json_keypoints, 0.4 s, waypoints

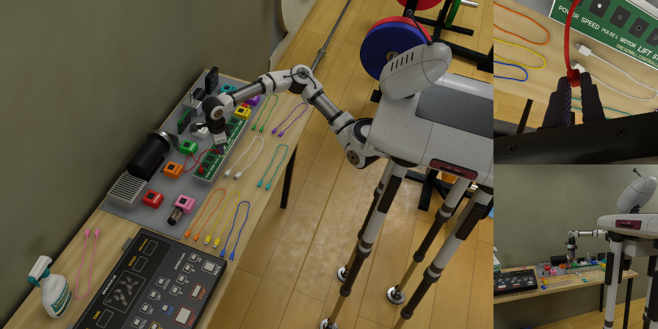R 754 134 1030, -9 -8 -99, 62 -78 0, 13. Base. Camera 209 1309 2415, 23 -62 -75, -92 -39 4
{"arm": {"points": [764.7, 143.2, 1149.1, 743.5, 146.7, 1029.9, 763.9, 121.1, 1030.0]}, "base": [0.0, 0.0, 0.000]}

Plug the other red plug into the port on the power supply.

{"arm": {"points": [782.9, 202.7, 1163.0, 804.5, 223.1, 1046.3, 812.5, 204.8, 1046.3]}, "base": [-0.1, 0.2, 0.000]}
